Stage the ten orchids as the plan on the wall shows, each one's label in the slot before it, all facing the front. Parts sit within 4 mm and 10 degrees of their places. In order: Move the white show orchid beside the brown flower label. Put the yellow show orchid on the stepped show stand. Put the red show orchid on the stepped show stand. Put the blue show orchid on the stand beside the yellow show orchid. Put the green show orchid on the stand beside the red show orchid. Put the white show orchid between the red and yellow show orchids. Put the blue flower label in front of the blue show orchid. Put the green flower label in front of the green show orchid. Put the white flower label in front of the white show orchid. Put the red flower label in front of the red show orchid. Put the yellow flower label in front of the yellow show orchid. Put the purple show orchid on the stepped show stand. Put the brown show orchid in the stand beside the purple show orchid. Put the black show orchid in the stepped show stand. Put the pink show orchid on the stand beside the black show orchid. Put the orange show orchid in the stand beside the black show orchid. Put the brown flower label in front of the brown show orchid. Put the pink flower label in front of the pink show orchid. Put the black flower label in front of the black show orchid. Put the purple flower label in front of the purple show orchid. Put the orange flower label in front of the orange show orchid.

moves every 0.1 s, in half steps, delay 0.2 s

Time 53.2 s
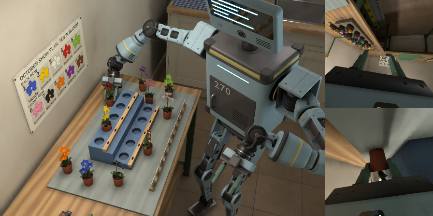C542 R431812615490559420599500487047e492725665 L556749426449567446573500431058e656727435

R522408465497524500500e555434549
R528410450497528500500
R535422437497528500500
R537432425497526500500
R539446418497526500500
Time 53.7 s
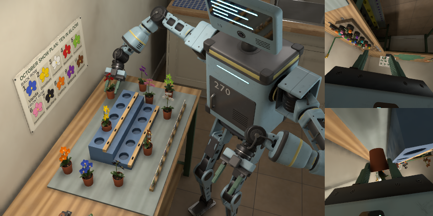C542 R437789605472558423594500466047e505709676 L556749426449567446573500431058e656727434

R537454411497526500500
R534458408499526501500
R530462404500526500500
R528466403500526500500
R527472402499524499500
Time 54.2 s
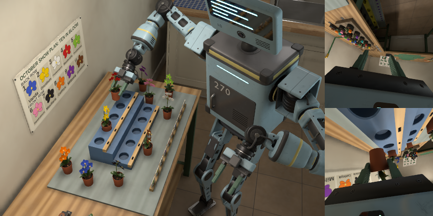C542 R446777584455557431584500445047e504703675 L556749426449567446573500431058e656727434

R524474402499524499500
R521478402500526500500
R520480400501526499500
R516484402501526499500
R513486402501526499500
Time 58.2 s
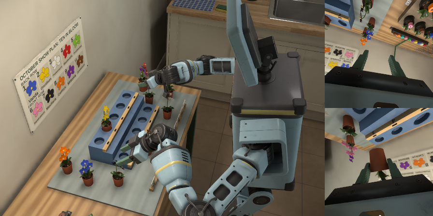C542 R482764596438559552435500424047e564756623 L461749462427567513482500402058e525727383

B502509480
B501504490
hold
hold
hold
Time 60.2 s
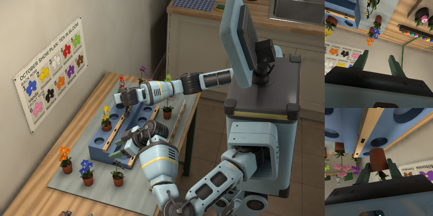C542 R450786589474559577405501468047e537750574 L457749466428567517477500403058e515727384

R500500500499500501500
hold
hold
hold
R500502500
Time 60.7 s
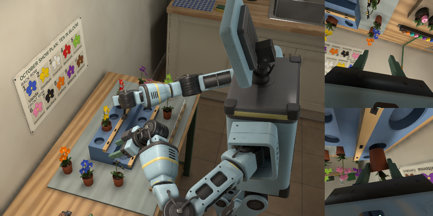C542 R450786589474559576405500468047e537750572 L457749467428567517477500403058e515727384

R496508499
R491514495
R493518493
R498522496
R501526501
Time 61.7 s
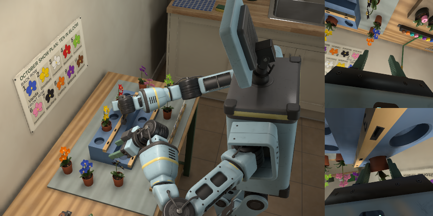C542 R449793588474559576405500468047e536750567 L457749467428567517477500403058e515727384

R500500500500500500512
hold
hold
hold
R503492489 L493510502500506500506
R509478470 L482528502500514500500
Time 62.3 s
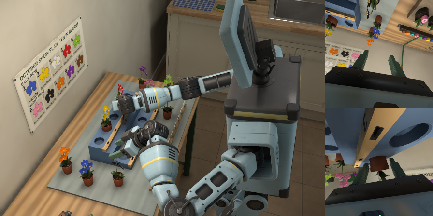C542 R449793588474559576405500468059e536750567 L457749467428567517477500403058e515727384

R514466456 L463550501500524500500
R516462451500498500500e500500511 L448564500500530500500
R514466461500490500500 L442570497499534499500
R515470478499478499500 L442570497500536500500
R524470492497470497500 L446568499501538501500
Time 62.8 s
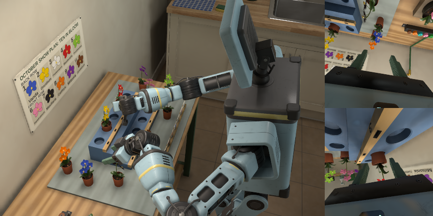C542 R452786578472559576406500466059e537752571 L449761467433568530459500409064e519730381

R535462503499468499500 L453566497501536501500
R546458513499468499500 L458570498502534504500
R556456522499466499500 L463580504502534504500
R563456532497466497500 L468590511503532503500
R568458542497466497500e565498603 L472592521503528503500
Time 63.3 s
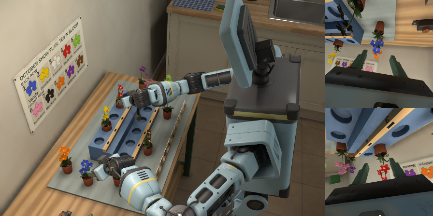C542 R463775578451561562421500438059e547758593 L434782466447566553429500429064e518735384

R569456546497466497500e571490603 L479584525501522501500
R569454549497468497500e576486594 L482566525500516503500
R569456549497470497500e577482584 L488544519499510501500
R567450552497474497500e577472578 L495518509
R567448552498478496500e577466570 L501504501500502500500
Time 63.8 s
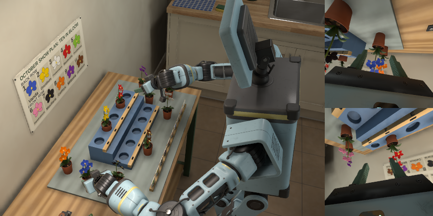C542 R482763590436564543444500417059e566756619 L428802472457564563417500444064e513746394

R564444549498480496500e574460562
R559448542497482497500
R546460533497484497500
R530472520500486497500
R513486510 L497500500
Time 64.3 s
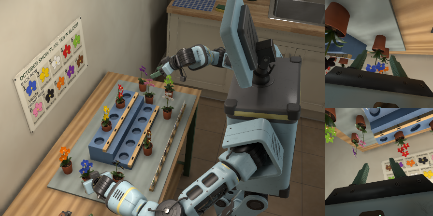C542 R498750602431567529461500408059e586746635 L429802472458564564417500444064e513746395

hold
hold
hold
L491518516
L478540532
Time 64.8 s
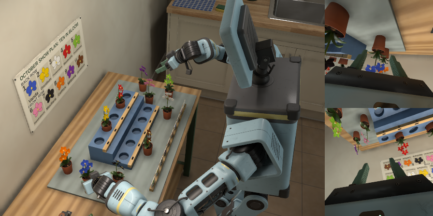C542 R500749603431567527464500407059e588745637 L428802472458564564417500444064e512746395

R500502500 L473550543
L473542540
L480530530
L488520519
L495510509
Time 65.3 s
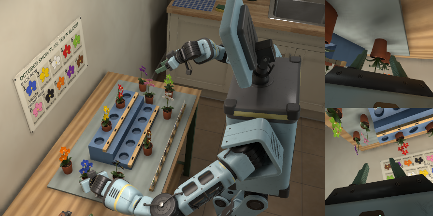C542 R500749603431567527464500407059e588745637 L423812481458564564417501445064e508754408

hold
hold
L500500500500500500481
hold
hold
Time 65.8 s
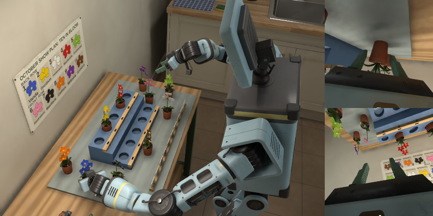C542 R500749603431567527464500407059e588745636 L421814483458564564417500444054e508755410

hold
hold
L500500500500500500497
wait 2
L500468500500498500500e492474485
L499434501500494500500e489452471
L499406507500492500500
L505400513500490500500
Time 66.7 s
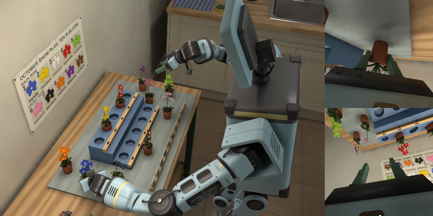C542 R500749603431567527464500407059e588745637 L421809483457564563418500443047e506749407

L503392523501486501500
L505396532501484501500
L507402545503482500500
L509410558503478500500
L512428575501474501500e474480542
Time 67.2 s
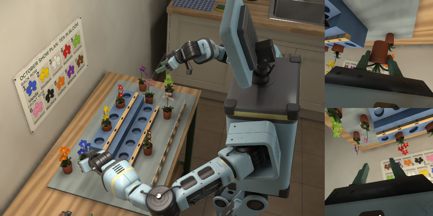C542 R500749603431567527464500407059e588745637 L422780490448563557426500432047e504737403

L514448584501470501500e472490562
L517486590501466499500e473510581
L515516592501462499500e477524600
L517554584500462497500
L515564572499462499500
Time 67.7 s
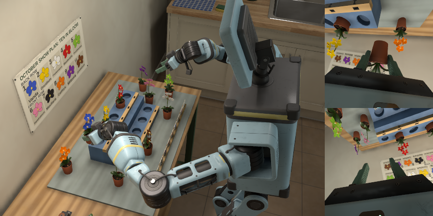C542 R500749603431567527464500407059e588745637 L426770510435563542446500416047e497737422

L510570545499468499500
L506558522500476500500
L503534506
L501512501500496500500
hold
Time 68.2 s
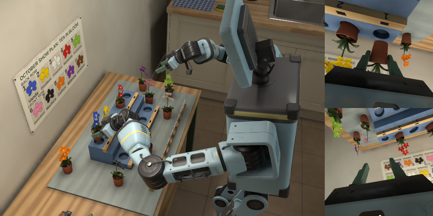C542 R500749603431567527464500407059e588745637 L429786524427565522471500404047e497746441

hold
L501512501
L501524501
L501530501
L499528501e501506501
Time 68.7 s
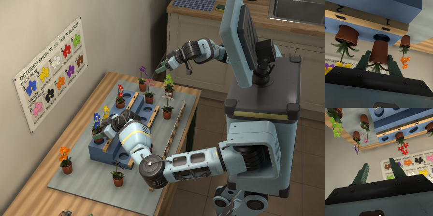C542 R500749603431567527464500407059e588745637 L429789524427565521472500404047e498748441

L500526500
L500524500
L500514500
hold
hold
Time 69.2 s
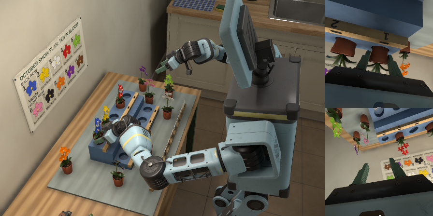C542 R500749603431567527464500407059e588745637 L429795524427564521472500404047e498750442

L500502500500500500511
hold
hold
hold
R506510508500498503506 L511490497
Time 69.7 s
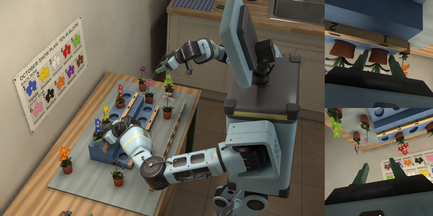C542 R500749603431567527464500407059e588745637 L429795524426564521472500404058e499750442

R518530525500496503500 L531472491
R532546544502494504500 L546458483
R546554560503492506500 L553450479
R554556565503492506500 L550446465e497478451
R557558565503492506500 L541440442e498470435
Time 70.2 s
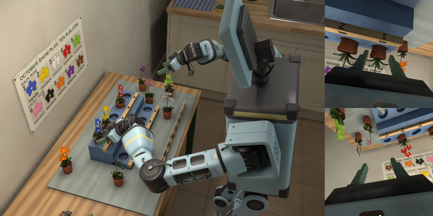C542 R505756610428565525467500406065e607742641 L436789522426564521472500404058e498748435

R557562556 L532438426500498497500
R555570549502496504500 L527440416
R549578541 L523440412500498497500
R546588533502498504500 L519442410
R537596524503496503500 L520444409499496499500e523460417
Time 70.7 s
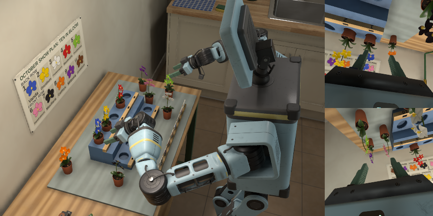C542 R521776627424561523471500404065e631720643 L447771502427565521473500404058e500741415

R526600519501496501500 L523446409
R512592514500496503500 L527446410500496497500
R499572510 L530448410500496497500
R492546506 L526452420500496497500
R494520503 L519460436
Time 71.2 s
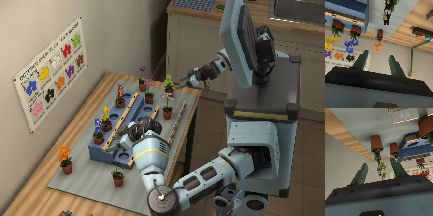C542 R527799632422559521474500403065e631727643 L453757480427566519475500403058e509731393

L514472459499498499500
L507488481
R500500500
hold
hold
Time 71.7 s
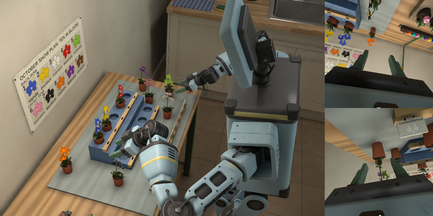C542 R526803632422559521474500403065e631730642 L457750468428567517477500403058e515727385

R480520503
R462540508
R454546511e470562491
R452538513e469550492
R462528508
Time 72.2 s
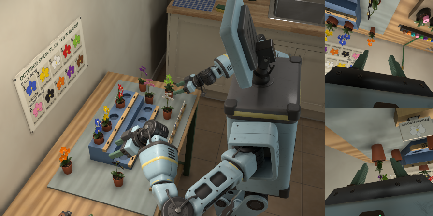C542 R519810633422559521474500403065e627739641 L457750468428567517477500403058e515727385

R479522505500500500500
R489506503
hold
hold
R500500500500500500480
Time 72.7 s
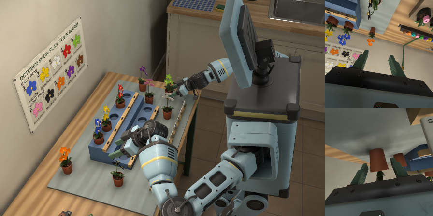C542 R513814635422559521475500403065e623746640 L457750468428567517477500403058e514727385

hold
hold
hold
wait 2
R498472496500492500500
R497444486500482500500
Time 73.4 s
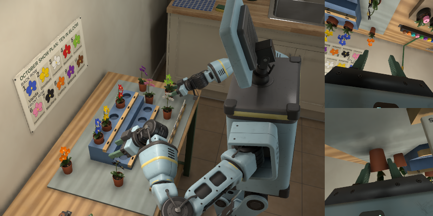C542 R513814635422559521475500403047e623746640 L457750468428567517477500403058e514727385

R489422468500474497500
R484418447500466494500
R475414433500464497500
R472418427500464497500
R467420427500462497500
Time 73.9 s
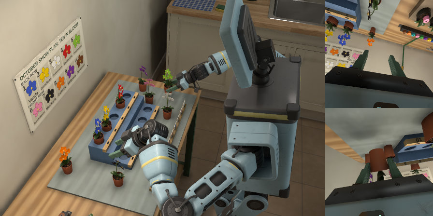C542 R510795624421561501500500400047e623733643 L457750468428567517477500403058e514727385

R460424432500462497500
R460436440500462497500
R465450450500462500500
R472460460500460503500
R479468467499460501500
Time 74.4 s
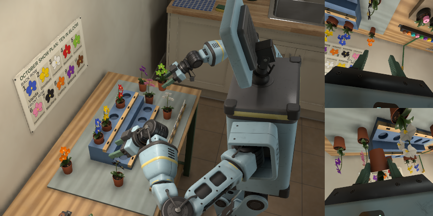C542 R500776607427562473535500406047e614732644 L457750468428567517477500403058e514727385

R485472469497462503500
R489476471497462503500
R492478473499460504500
R492480476499460504500
R492482476499462501500
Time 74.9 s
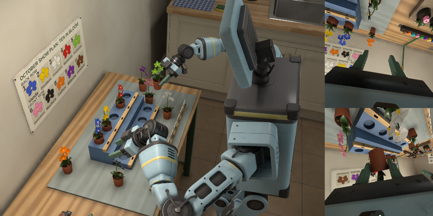C542 R497769600438560449563500423047e605735643 L457750468428567517477500403058e514727385

R494482478500464500500
R495484482500468500500e459504491
R495488487500476500500e466500492
R497494494500486500500
hold
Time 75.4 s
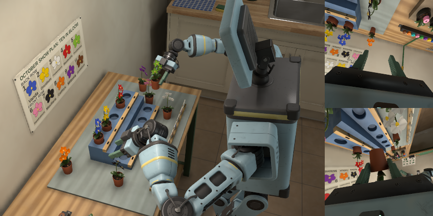C542 R495764594457559431585500448047e594737641 L457750468428567517477500403058e515727385

R500500500
hold
B501499500
B507496501
B519490501
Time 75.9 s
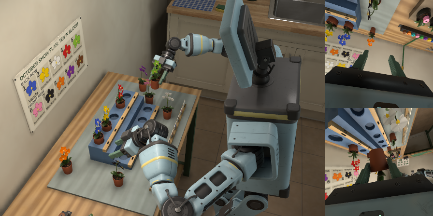C542 R495764594460559430587500451047e593737640 L457750468428567517477500403058e514727385

B532483502
B543477503
B549473503
B551472503
B548474503
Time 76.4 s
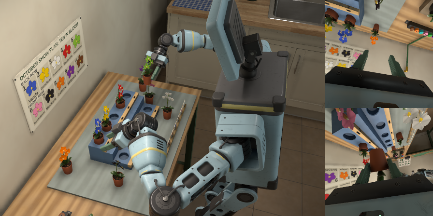C542 R477764610461559429588500452047e578737655 L441750484428567516478500402058e501727399

B541478503
R503498497 B530483502
B518490501
hold
hold
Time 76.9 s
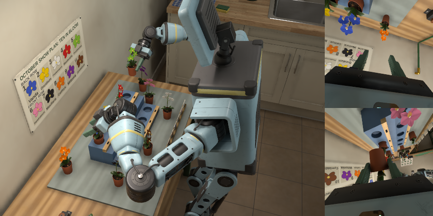C542 R462764624462559429588500453047e561737671 L427750497428567516479500402058e486727415

hold
hold
hold
hold
hold
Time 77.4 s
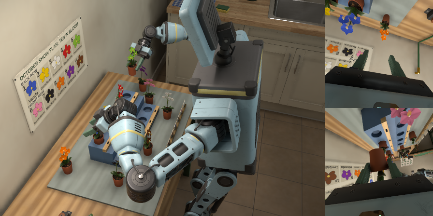C542 R463764622461559429588500452047e561737671 L428750496428567516479500402058e487727414

hold
R497506489500490500500
R491514478500480500500
R482518461500472500500
R476520450500468500500
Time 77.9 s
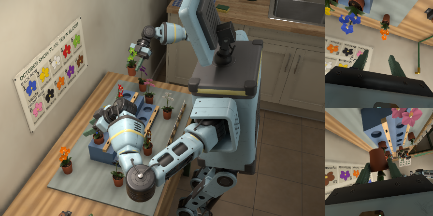C542 R462766619469559426592500461047e557739669 L428750496428567516479500402058e486727414

R479530450500466500500
R485540458500464500500
R489554462500464500500
R491564466500466500500
R495566476501472499500
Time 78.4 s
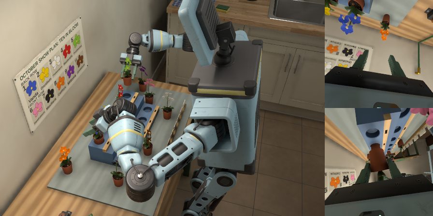C542 R457777607495558419600501494047e539745659 L428750496427567516479500402058e486727414

R497554486501480499500e464510469
R498532496501490501500e480502484
hold
hold
hold
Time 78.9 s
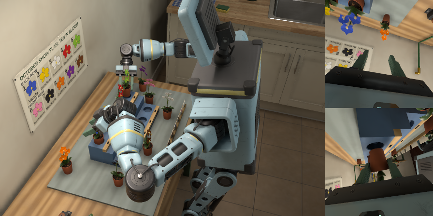C542 R457786605505559419600501507047e531748651 L428750496427567516479500402058e486727414

hold
hold
R500510503
R502520504
R501526501
R500526500
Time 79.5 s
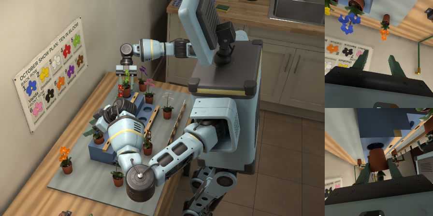C542 R457788605505559419600501506047e531748651 L428750496427567516479500402058e486727414

R500526500
R500522500
R500514500
hold
hold
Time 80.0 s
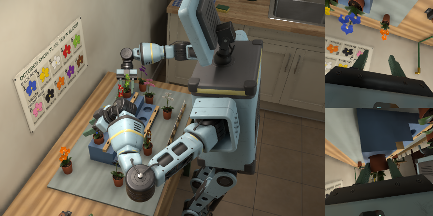C542 R457794606505559419600501506047e531751649 L428750496427567516479500402058e486727414

R500502500501500499512
hold
hold
R500498500
R499488513
